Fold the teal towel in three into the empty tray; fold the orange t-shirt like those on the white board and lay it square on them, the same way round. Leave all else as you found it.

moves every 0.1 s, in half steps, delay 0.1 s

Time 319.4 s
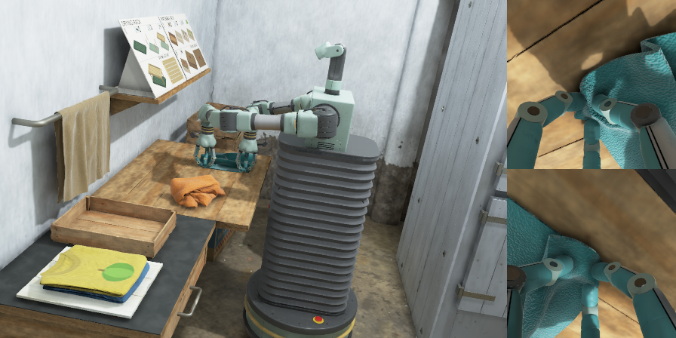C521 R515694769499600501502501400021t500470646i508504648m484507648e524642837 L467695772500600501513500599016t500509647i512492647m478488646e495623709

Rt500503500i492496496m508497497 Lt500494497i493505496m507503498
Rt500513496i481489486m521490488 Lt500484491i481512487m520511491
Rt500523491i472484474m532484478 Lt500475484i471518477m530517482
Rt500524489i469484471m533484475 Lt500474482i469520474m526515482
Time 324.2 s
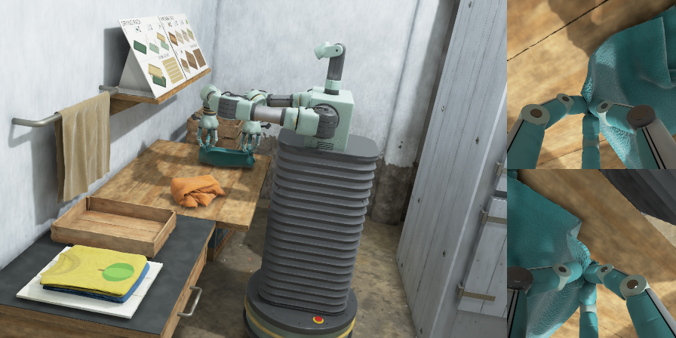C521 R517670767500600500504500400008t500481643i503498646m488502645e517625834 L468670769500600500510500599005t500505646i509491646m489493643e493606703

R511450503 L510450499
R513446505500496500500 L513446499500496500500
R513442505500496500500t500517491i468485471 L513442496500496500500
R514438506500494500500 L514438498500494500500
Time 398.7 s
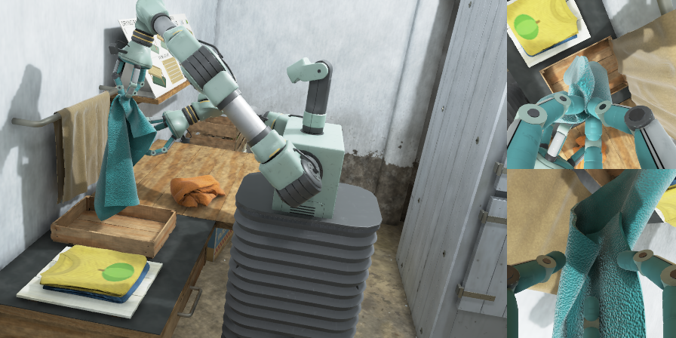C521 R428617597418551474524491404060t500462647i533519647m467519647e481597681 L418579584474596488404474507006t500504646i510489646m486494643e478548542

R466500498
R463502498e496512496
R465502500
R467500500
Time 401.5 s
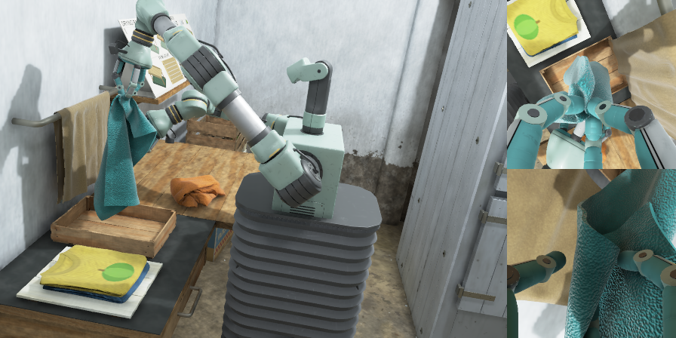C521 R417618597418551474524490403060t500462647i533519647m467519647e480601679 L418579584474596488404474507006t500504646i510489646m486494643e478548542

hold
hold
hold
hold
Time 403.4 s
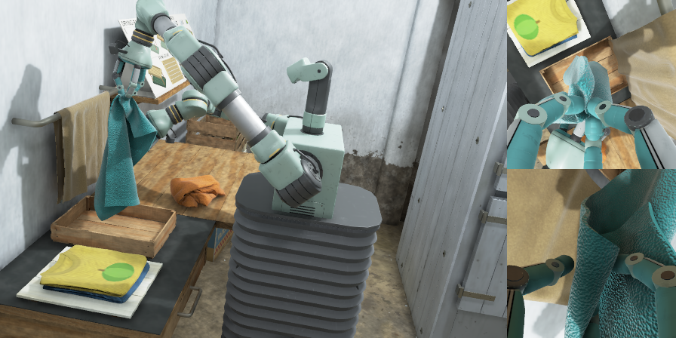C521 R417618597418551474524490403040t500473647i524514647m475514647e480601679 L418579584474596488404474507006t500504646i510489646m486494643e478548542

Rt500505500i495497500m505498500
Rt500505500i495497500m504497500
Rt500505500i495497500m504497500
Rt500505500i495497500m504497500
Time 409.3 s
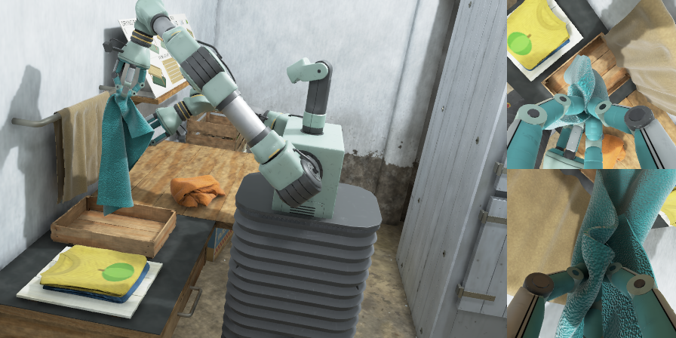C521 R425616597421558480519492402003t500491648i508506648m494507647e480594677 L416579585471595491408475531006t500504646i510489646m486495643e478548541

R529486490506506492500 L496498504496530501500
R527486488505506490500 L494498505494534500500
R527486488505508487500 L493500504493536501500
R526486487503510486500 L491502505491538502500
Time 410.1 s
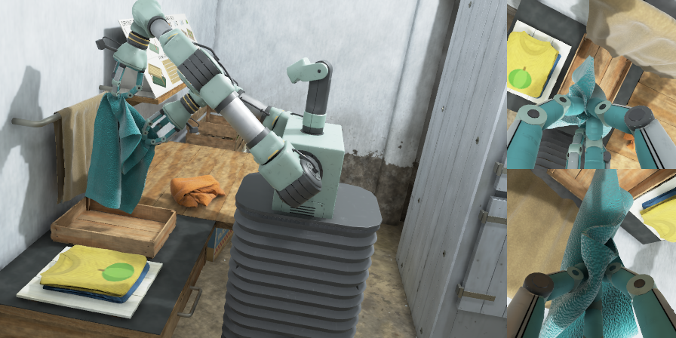C521 R435612593431572492507496400003t500491648i508506648m494507647e479580667 L412581588467594497434479572006t500504646i509489646m485495643e476550540

R523482487505510485500 L490514509490542504500
R522480488504510483500 L492514510490542504500
R523480490504510483500 L492516510490540504500
R522478491502510482500 L492516510491540505500
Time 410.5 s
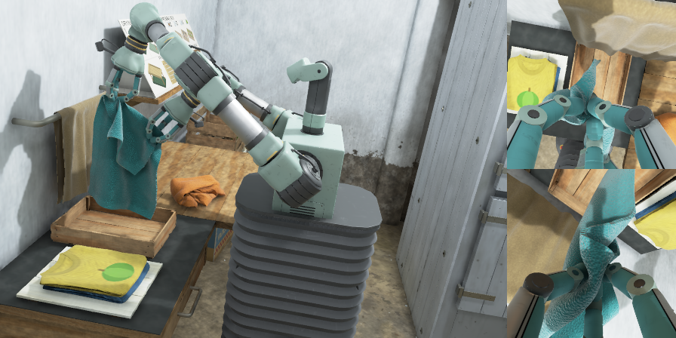C521 R439610591437578497502497400003t500491648i508505648m494507647e479576662 L410583590465594500453482587006t500504646i509488646m485496643e475552540

R520476492502508482500 L492518510491538505500
R519472494501508483500 L492516510491538505500
R517472492502508485500 L494518508491536505500
R514472495502508485500 L497516508491534505500
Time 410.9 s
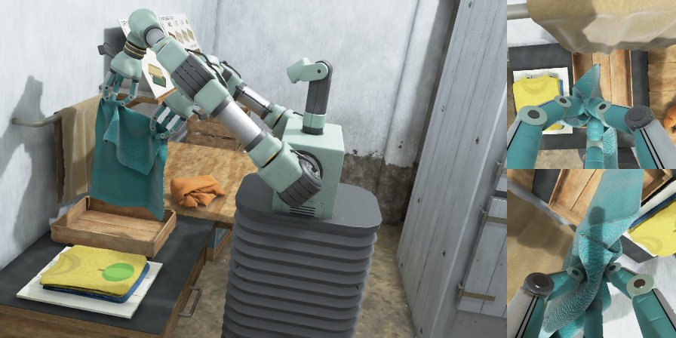C521 R442606590446584501496499400003t500491648i508505648m494507646e480571658 L408587592462593503476487596006t500504646i508488646m485496643e473553538

R512472495502508485500 L498514507491532502500
R509472495501506486500 L497510506491526502500
R507474496499506487500 L498510504493520504500
R507474496498504489500 L500508506493516504500
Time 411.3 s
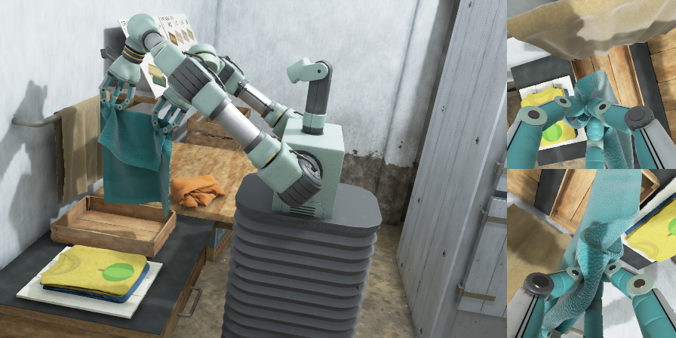C521 R444601589456589504491500400003t500491648i508505648m494506646e482565653 L406590593461592505496492600006t500504646i508488646m485496643e471555536

R509474498498504489500 L501508504494516503500
R509474498498504489500 L500506503494514503500
R506476497499504490500 L501506501494514503500
R504478499499504490500 L501504501494512503500
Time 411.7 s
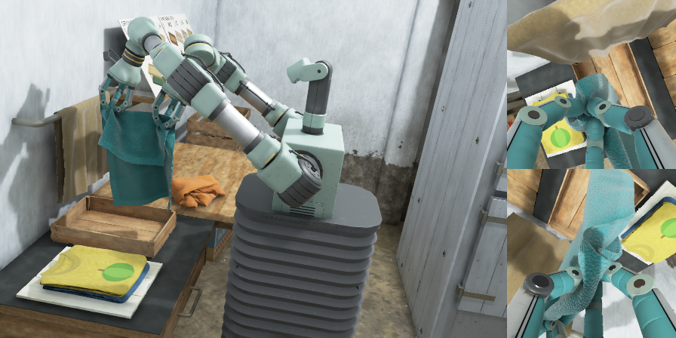C521 R445598589462592504489500401003t500491648i508505648m494506646e483563652 L406591594460592506504496600006t500504646i508488646m485496643e471556536

R504480499500504492500 L503504500496512501500
R504482499499504493500 L503502500496510501500
R503482497500502494500 L503502500497508503500
R503486500499502496500 L503500500499506501500
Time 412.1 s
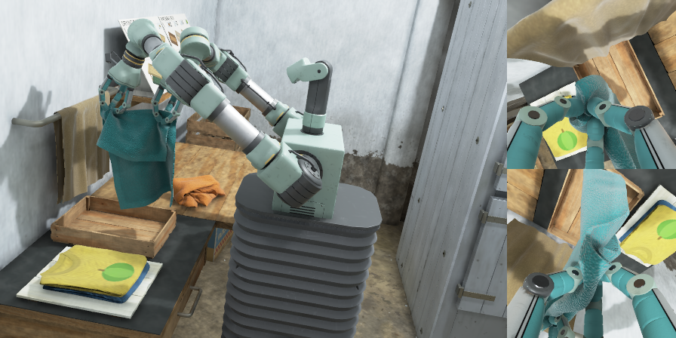C521 R445594589467594504486500401003t500491648i508505648m494507646e484560649 L406593594460591506512499599006t500503646i508488646m485496643e471556536

R503488500500502497500 L503500500499504501500
hold
L501498501499502501500
R503496500500500500500
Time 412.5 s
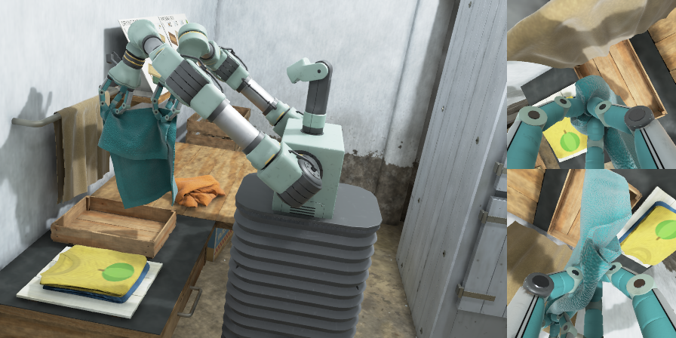C521 R445593589469595505486500401003t500491648i508505648m494507646e484560649 L406593594460591506514500599006t500503646i508488646m485496643e470556535

hold
L501498499
hold
hold
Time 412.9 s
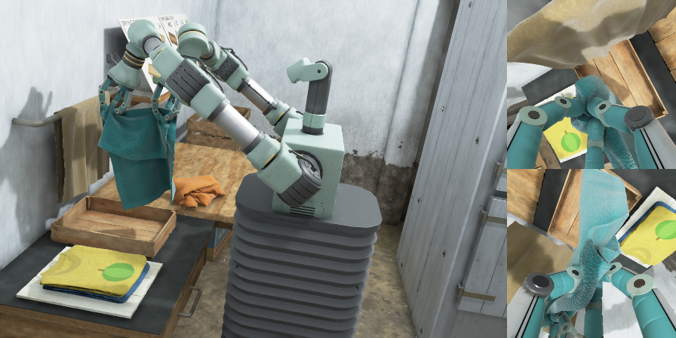C521 R445593589469595505486500401003t500491648i508505648m494507646e484559649 L406593594459591506514500599006t500503646i508488646m485496643e470556536

hold
hold
hold
hold
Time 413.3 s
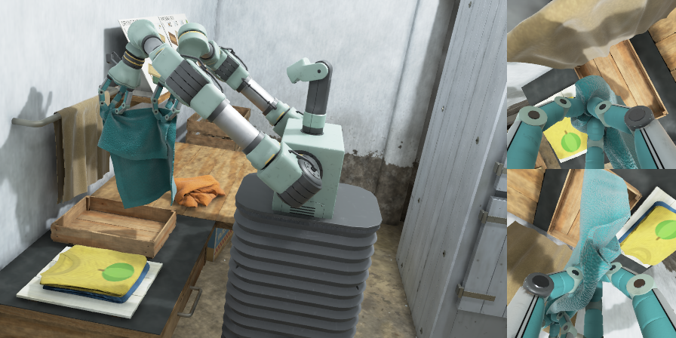C521 R445593589469595505486500401003t500491648i508505648m494507646e484559649 L406593594459591506514500599006t500503646i508488646m485496643e470556535

hold
hold
hold
hold
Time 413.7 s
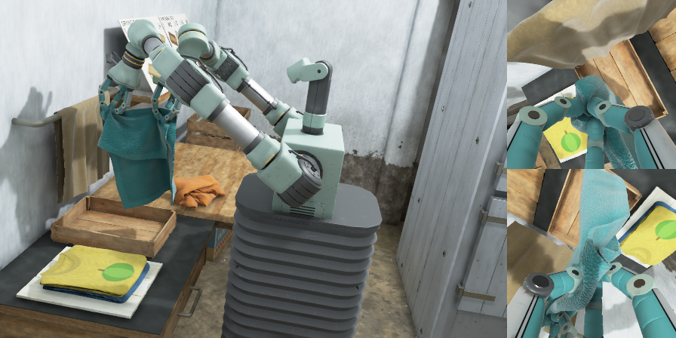C521 R445593589469595505486500401003t500491648i508505648m494507646e484559649 L406593594459591506514500599006t500503646i508488646m485496643e470556535

hold
hold
hold
hold
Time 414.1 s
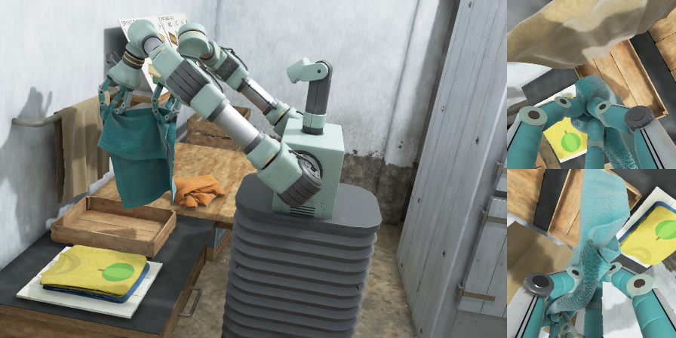C521 R445593589469595505486500401003t500491648i508505648m494507646e484559649 L406593594459591506514500599006t500503646i507488646m485496643e470556535

hold
hold
hold
hold
hold
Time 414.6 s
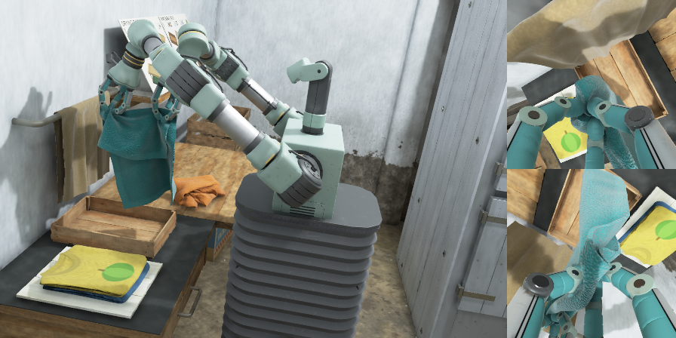C521 R445593589469595505486500401003t500491648i508505648m494507646e484559649 L406593594459591506514500599006t500503646i507488646m485496643e470556535

hold
R503500500
R501504499 L500500497
R499510496 L497502497
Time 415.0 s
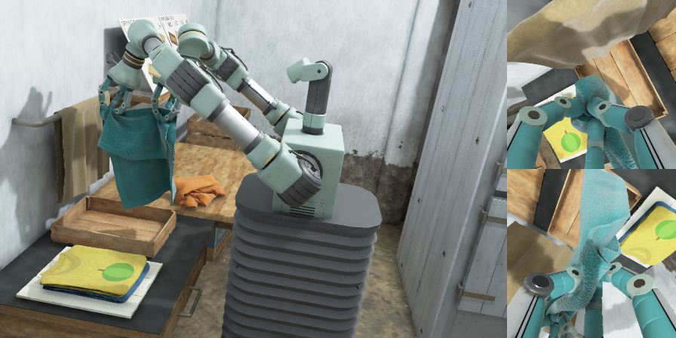C521 R445593589469595505486500401003t500491648i508505648m494507646e484560649 L406593594459591506514500599006t500503646i507488646m485496643e470556535

R496516496 L493504495
R495524494 L490506495
R492528494499500499500 L489506494500500503500
R490530492 L488506492
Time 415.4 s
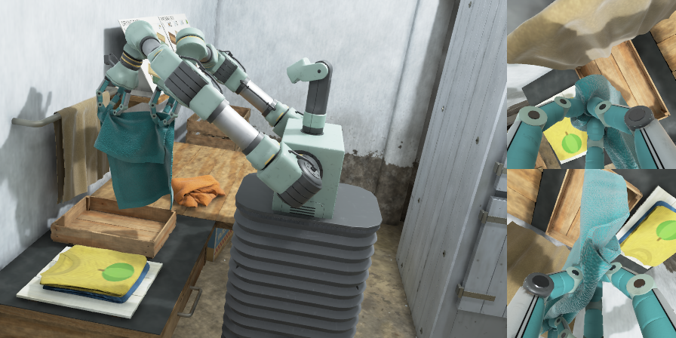C521 R444597588469595505486500401003t500491648i508505648m494507646e483562648 L404594593459591506514500599006t500503646i507488646m485496643e470557535

R489532491 L486506491
R489534491501500499500 L485508492501500501500
R489534491 L485508492
R490532492 L486508494500500503500
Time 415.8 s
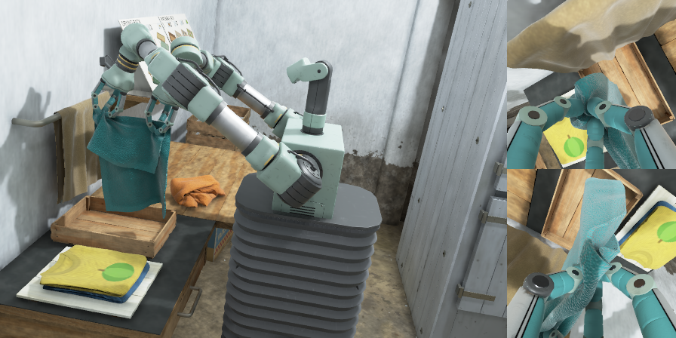C521 R441604586470595505486500401003t500491648i508505648m494507646e480567647 L401596592459591506514500599006t500503646i507488646m485496643e468559535

R490530492 L488506492500500503500
R493526495499500499500 L489506494
R494522497 L492504494500500503500
R497516497 L493502495
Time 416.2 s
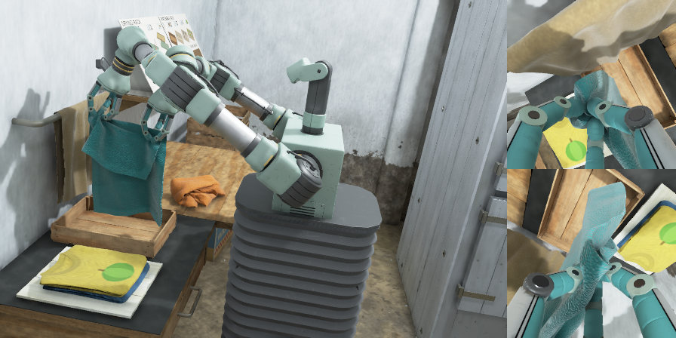C521 R439609585470595505486500401003t500491648i508505648m494507646e478570647 L398597591458590506514500599006t500504646i507488646m485496643e468560534

R500512497
L499498499
hold
hold
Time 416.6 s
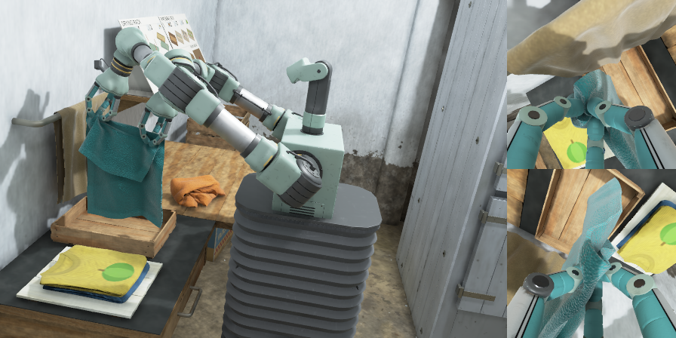C521 R438611585471595504486500401003t500491648i508505648m494507646e477572646 L397598590457590506514500599006t500504646i507488646m485496643e467560534

hold
hold
hold
hold
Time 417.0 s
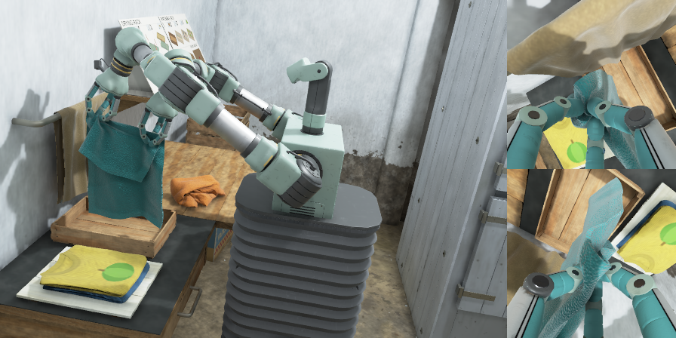C521 R438611585471595504486500401003t500491648i508505648m494507646e477572646 L397598590457590506514500599006t500504646i507488646m485496643e467560534

hold
hold
hold
hold
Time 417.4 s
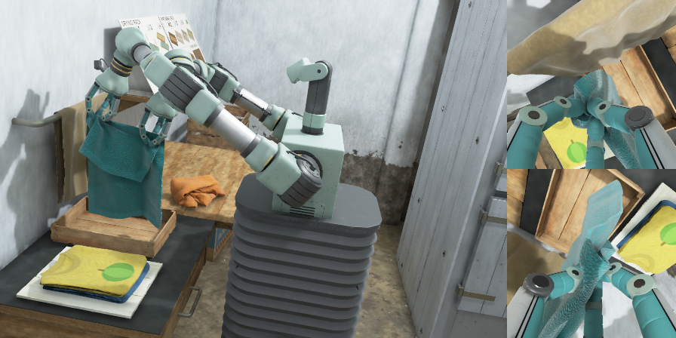C521 R438611584471595504486500401003t500491648i508505648m494507646e477572646 L397598590457590506514500599006t500504646i507488646m485496643e467560534

hold
hold
hold
hold
hold
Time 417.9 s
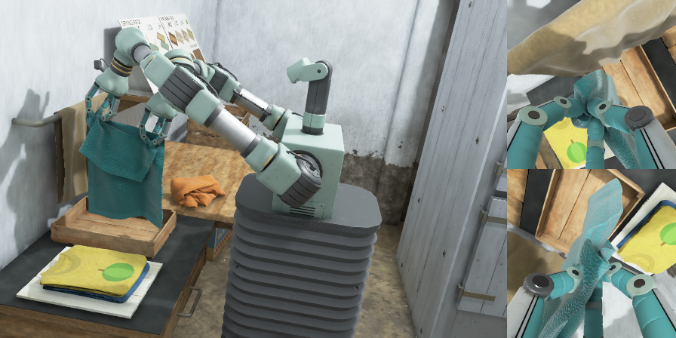C521 R438611584471595504486500401003t500491648i508505648m494507646e477572646 L397598590457590506514500599006t500504646i507488646m485496643e467560534

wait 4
R501500499 L499498499501500501500
R499502496 L496500496
R496504493 L493502493
R495504491 L492502491
R495506491 L491504490
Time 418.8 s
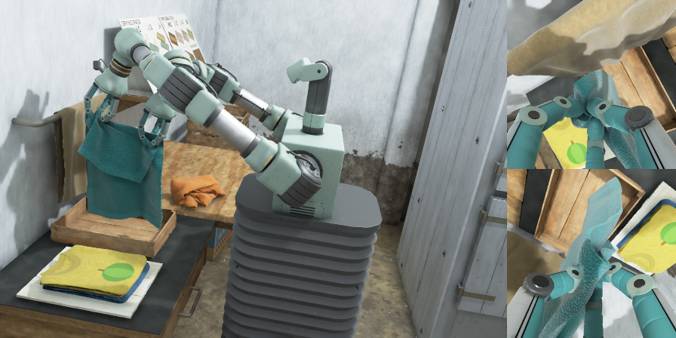C521 R437612584471595504486500401003t500491648i508505648m494507646e476573645 L396598589457590506514500599006t500503646i507488646m485496643e467561533

R496508490 L492504488500500503500
R498510489 L492506488
R498512489 L494506487
R498512486 L495508486
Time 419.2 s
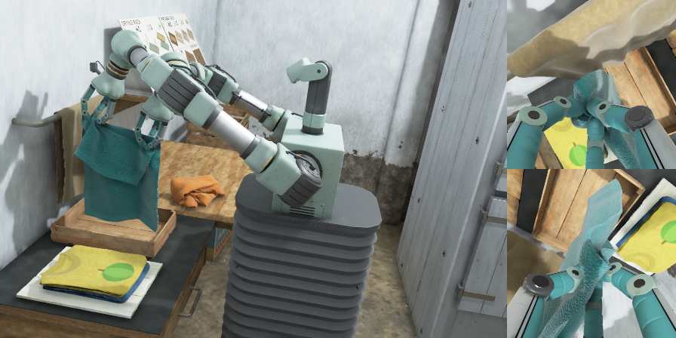C521 R435614582471595504486500401003t500491648i508505648m494507646e476574643 L394600587457590506514500599006t500504646i507488646m485496643e466562532

R499514484 L495510486
R502516482 L496514484
R502520482 L498518480
R502524479 L498522477
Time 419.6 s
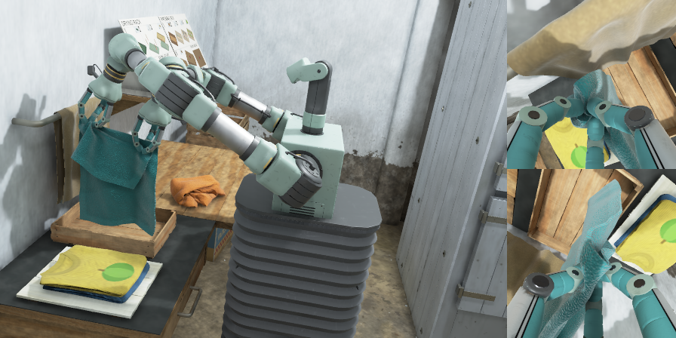C521 R434617579471595504486500401003t500491648i508505648m494507646e475576640 L393603585456590506514500599006t500504646i507488646m485496643e465564528

R502526476 L498526474
R502528476 L498526474
R502528476 L498526474
R504526478 L498524477
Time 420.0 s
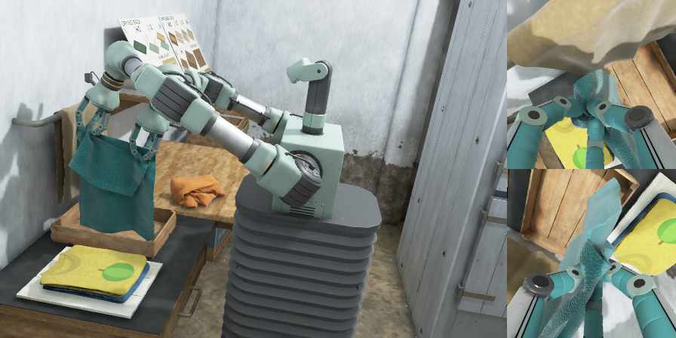C521 R433622575471595504486500401003t500491648i508505648m494507646e473580637 L393608580456590506514500599006t500503646i507488646m485496643e464566523

R504520480 L499520482
R504516483 L499516482
R504516483 L499514484e489522485
R503514486 L499512487
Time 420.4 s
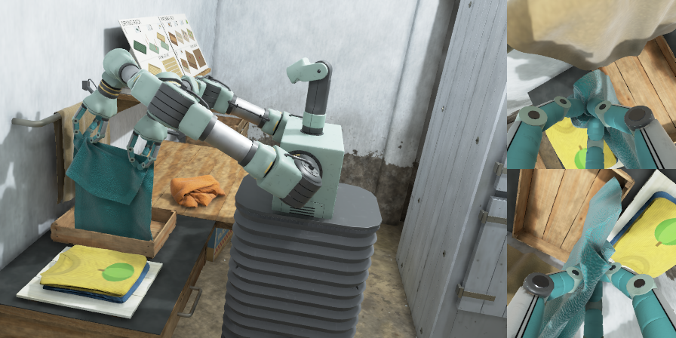C521 R433626571471595504486500401003t500491648i508505648m494507646e472582634 L392612577456590506514500599006t500503646i507488646m485496643e463568519

R503514492 L500512492
R506514500 L500514500
R508516509 L502514509
R509516519 L503514519
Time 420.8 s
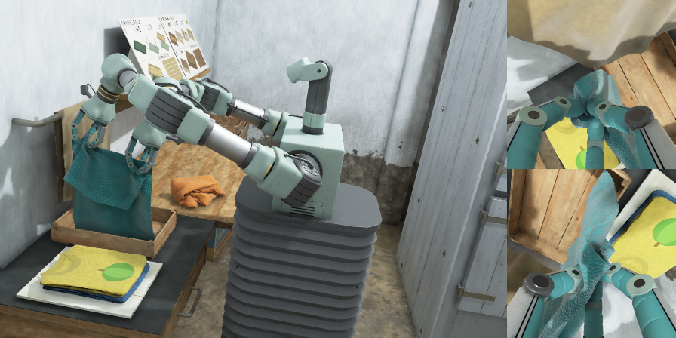C521 R432629569471595504486500401003t500491648i508505648m494507646e472584633 L392615575456590506514500599006t500503646i507488646m485496643e462570517

R509516524 L506514524
R510516529 L506514530
R510516529 L507516531
R510518532 L506516533
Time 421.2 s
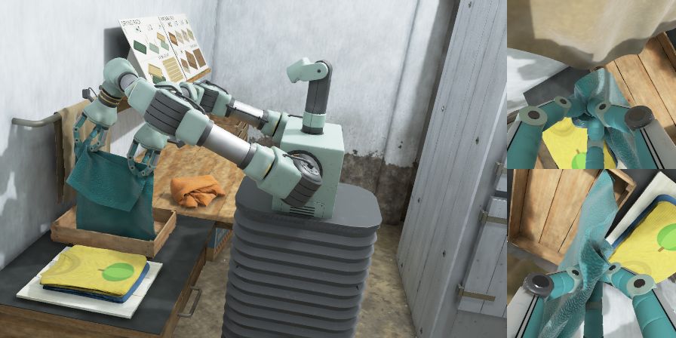C521 R433632573471595504486500401003t500491648i508505648m494507646e471586637 L393618578456590506514500599006t500503646i507488646m485496643e461571519

R510520532 L506518530
R510522532 L504520531
R510524532 L504522531
R510526532 L506524533
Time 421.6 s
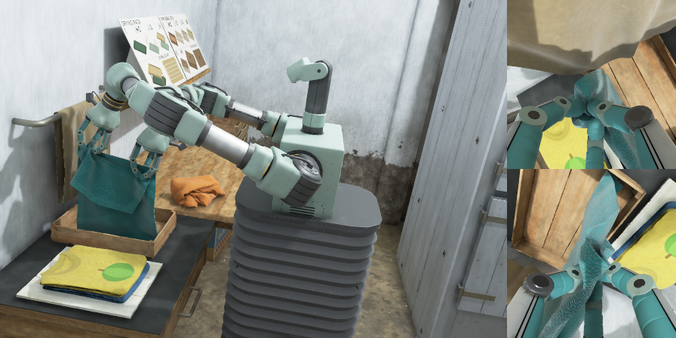C521 R434636578470595504486500401003t500491648i508505648m494507646e471589642 L393622584456590506514500599006t500503646i507488646m485496643e460573523

R511530533 L506526533
R510530534 L507528534
R510530534 L506528533
R510530534 L506528533
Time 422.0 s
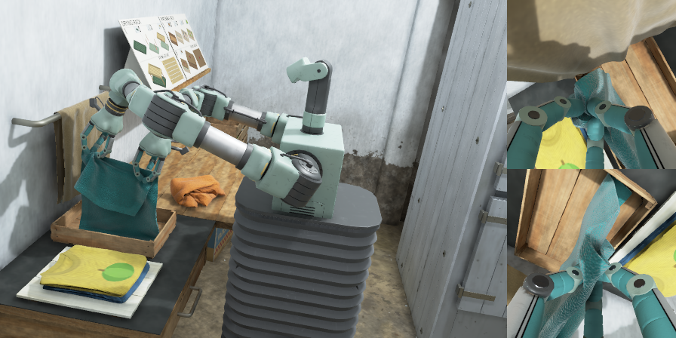C521 R435641584470595504486500401003t500491648i508505648m494507646e470592648 L394627589457590506514500599006t500503646i507488646m485496643e459576527

R511530533 L506528533
R511532536 L506530533
R511532533 L506530533
R510530534 L506528533
